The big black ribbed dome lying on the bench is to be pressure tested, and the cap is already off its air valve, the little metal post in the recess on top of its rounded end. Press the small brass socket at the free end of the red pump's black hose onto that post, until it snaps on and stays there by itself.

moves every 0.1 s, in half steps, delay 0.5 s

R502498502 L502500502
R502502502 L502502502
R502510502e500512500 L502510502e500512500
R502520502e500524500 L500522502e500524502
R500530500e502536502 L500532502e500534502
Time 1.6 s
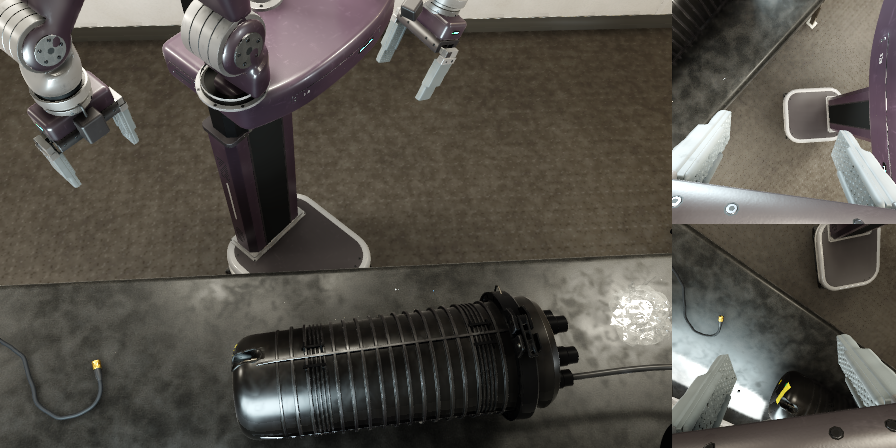C562 R419673369499600500565501576094e456579413 L532676414469592474441502580094e528580478

R500540500e500540500 L502540500e500540500
R502550502e498544498 L502550500e502544496
R502550502e498544496 L502550502e502544494
R502546502e498542498 L502548502e502544496
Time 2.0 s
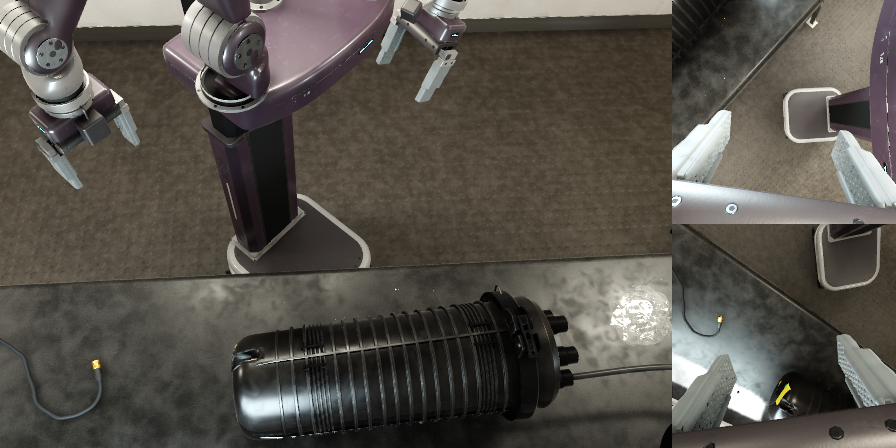C562 R419675369500600500565500576094e456580413 L532678414469592475441502580094e528581477

R502542502e500540500 L502542502e500542500
R502538502e500542500 L502538502e500542502
R500538502e500542500 L502538502e500542502
R500540502e500542500 L502542502e500542500
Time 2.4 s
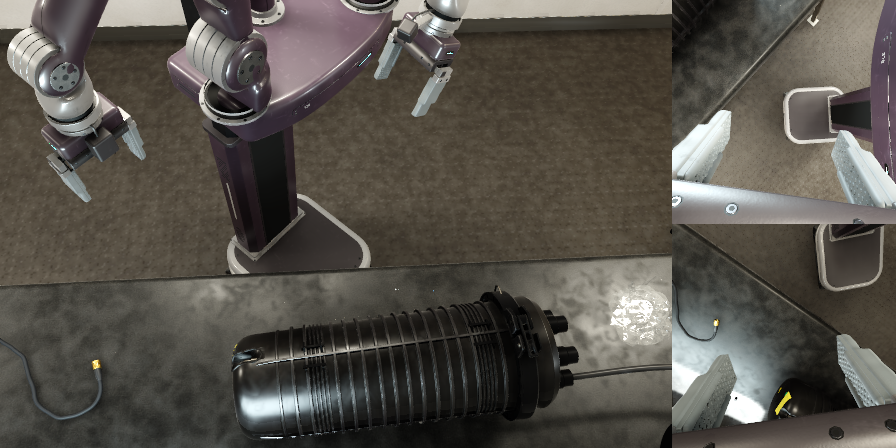C562 R419685369500600500565500576094e455588413 L532688414469592475441502580094e529589477

R502542502e500542500 L500542502e500542500
R502538500e502542502 L500538500e500542502
R502540500e500542500 L502542500e500542500
R502538502e500542500 L502540502e500542500
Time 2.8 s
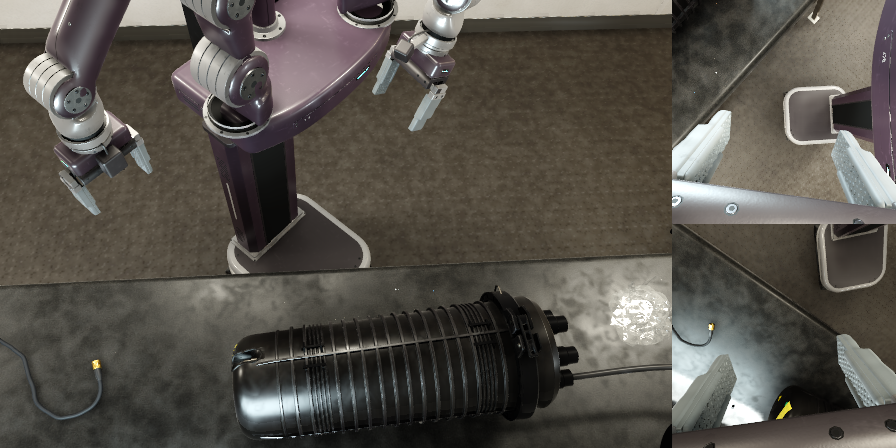C562 R419693369500600500565501576094e455597412 L532696414469592475441502580094e529599476

R502540502e500542500 L502540502e500540500
R500540502e500542500 L502540502e500542500
R500540502e500542500 L502540502e500542502
R502540502e502542502 L500540502e500542502
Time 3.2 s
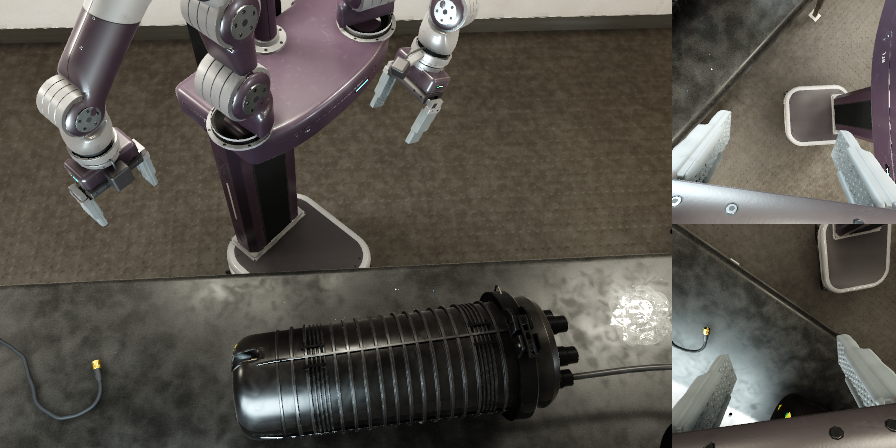C562 R419703368499600500565501576094e455607412 L532706414469592475441502580094e529608477

R502540502e502542502 L500540502e500542500
R502536502e502542502 L502538502e500542502
R500530500e504540504 L502532502e498540506
R500520500e504532504 L500522502e498532506
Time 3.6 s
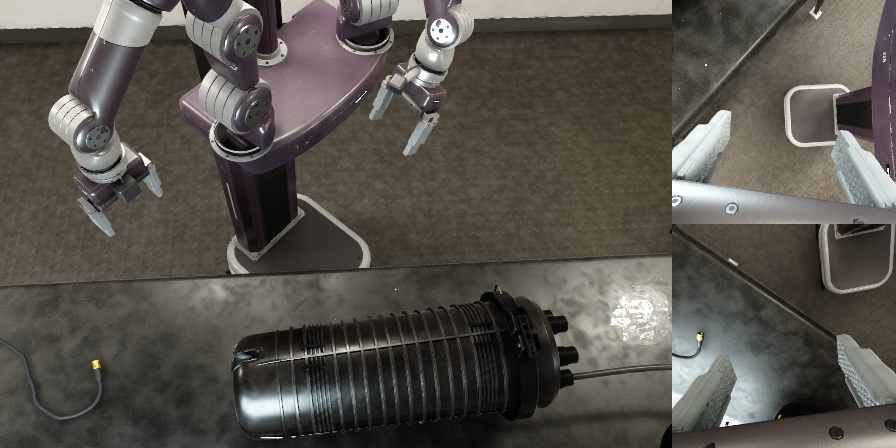C562 R419711369500600500565501576094e455616412 L532715414469592475441502580094e529617476

R502510502 L500510502e498516504
hold
R502500502
hold
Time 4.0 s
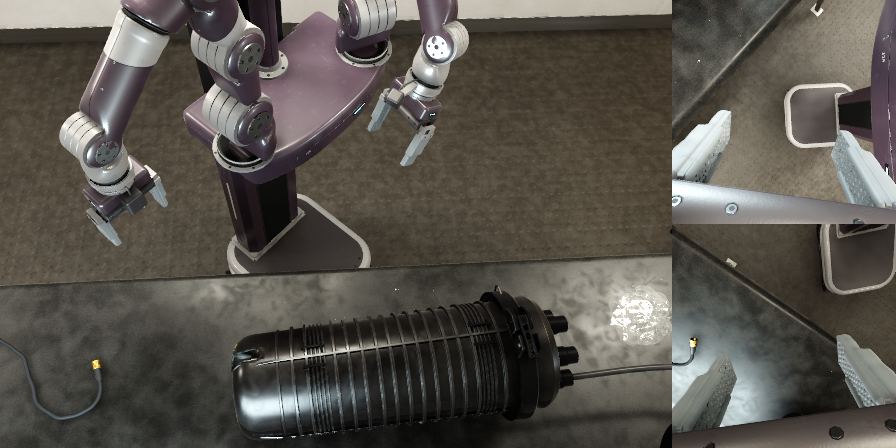C562 R419720369500600500565501576094e455625413 L532723414469592475441502580094e529626477

hold
R489514481494504502500 L523500480491512491500
R479528460488510503500 L547500455479528483500
R468542440479514507500 L567500434472540474500
R461548427471516510460 L577498423468548466460
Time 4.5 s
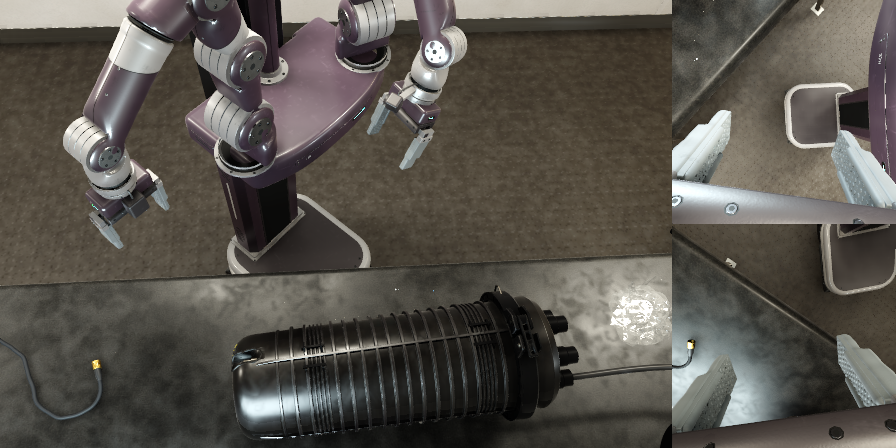C562 R419723369499600500565501576094e456629413 L532726414469592474441502580094e528630478

R457552421465518510460 L584498420469554460460
R457552421463518507460 L586498420469556456460
R455550423470520504480 L588498422473556454460
R457550425478520498500 L588496422475558452460
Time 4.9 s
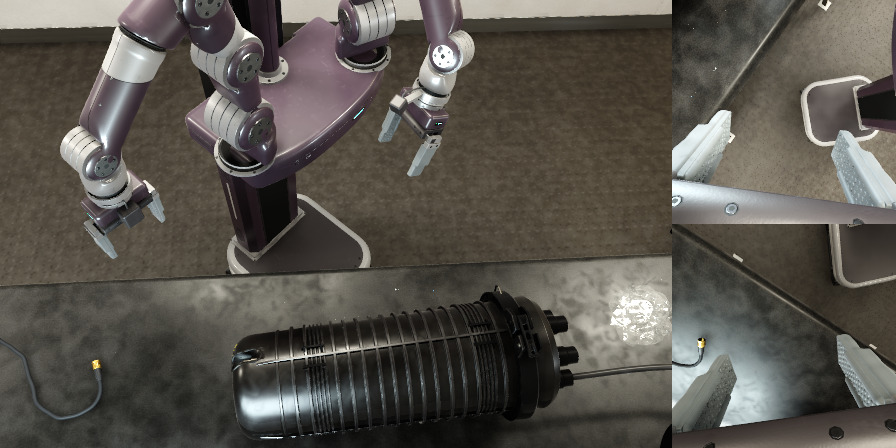C562 R416727363498600494568506573094e453630410 L539726408473591469453515587094e530631475

R461554425487518491500 L588496420478558448500
R463556427493516483500 L586496420482558447500
R467558430499516480500 L584496422484558445500
R471560432504516478500 L583496424486556445500
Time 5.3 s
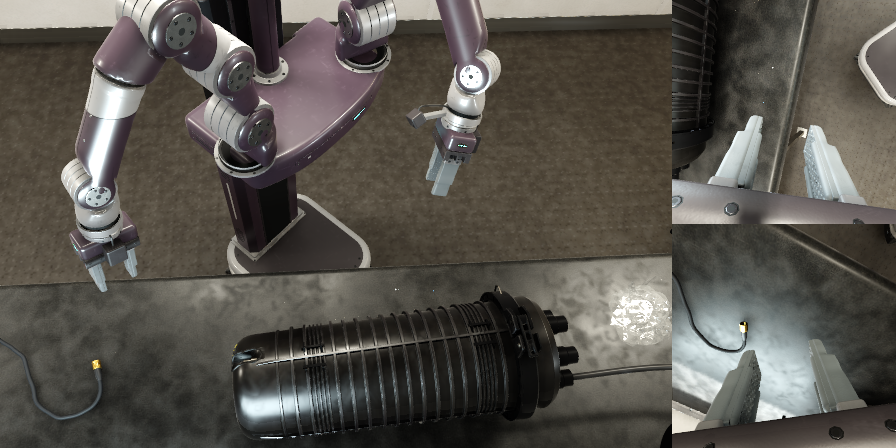C562 R407739346491595472576525560036e444634400 L556726390485589458498543590026e537634466

R478560434501516480500 L583496426490556443500
R484560439497514486500 L583494428492554441500
R493554453497508492500 L579494429494552443500
R500542470 L573494437496548448500
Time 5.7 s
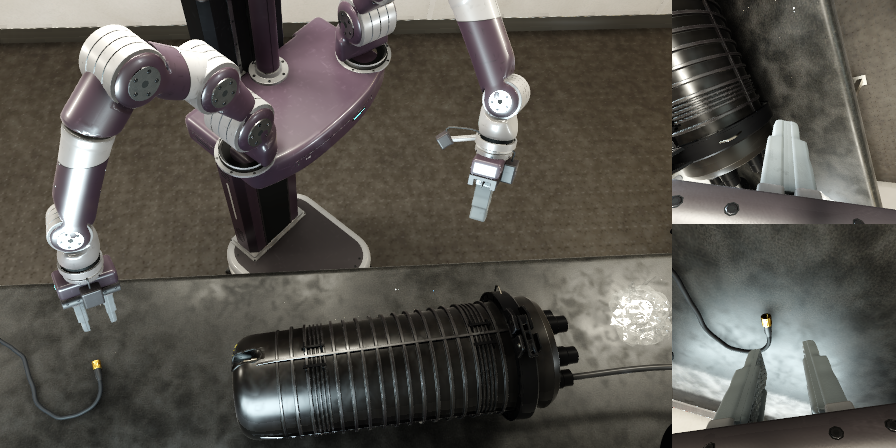C562 R398751329496594466586521547036e432644386 L574725373498586449551545573000e544640455

R501522486 L558494450497538458500
R500506496 L541494465498526468500
L521496483499514482500
L506498496499504492500
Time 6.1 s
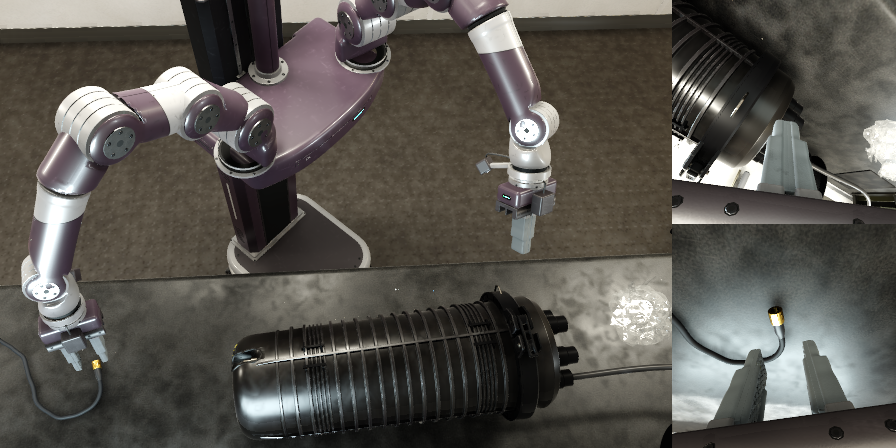C562 R394762317504595468592509539036e422658372 L589725358508582443586523545000e552650445

hold
hold
L500498504
hold
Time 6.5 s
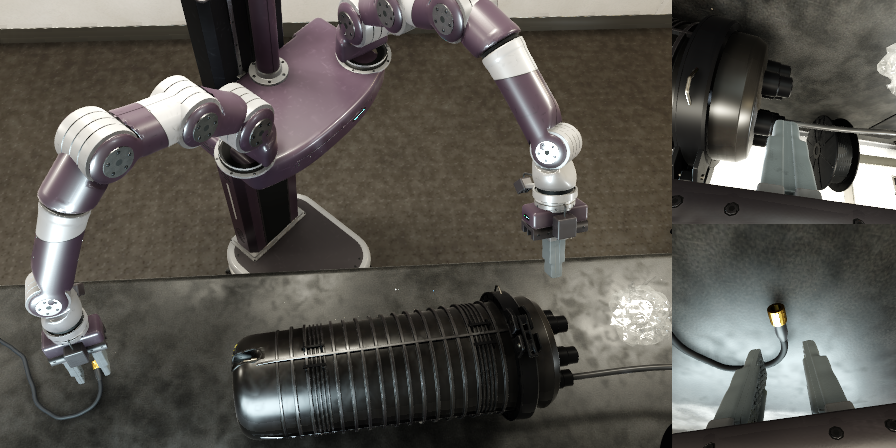C562 R394768312505594467592508538036e420664368 L602724346516577438598493517000e557659438

R502496504
R502494506
hold
hold
hold
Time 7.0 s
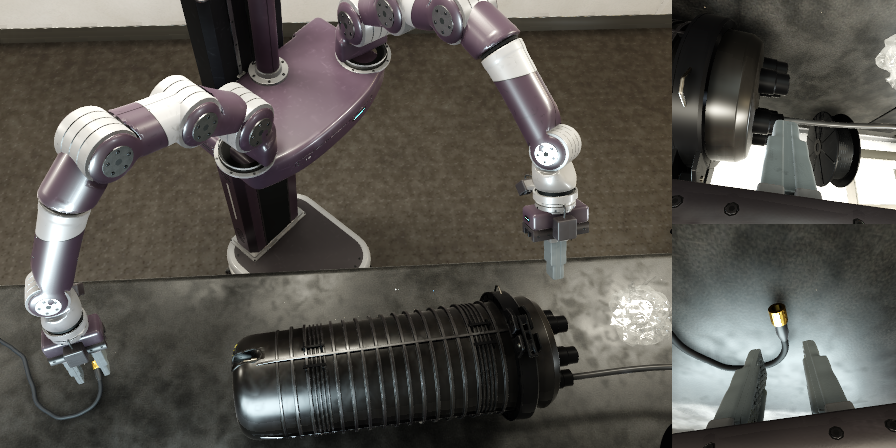C562 R394768312505594467592508538036e420664368 L603724346518576438598491517000e557660438

R503514492498502500491
R505528482
R505532480500502500500 L500498502
R505530484
R503522490
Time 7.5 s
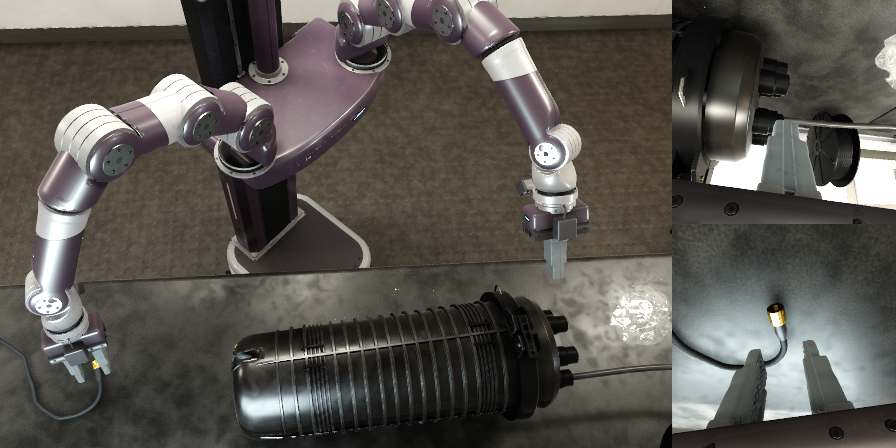C562 R394768312505594467592508538036e420663369 L603724346518576438598491517000e557659438

R500512496498500502473
R500506500
R500502502500500500500
hold
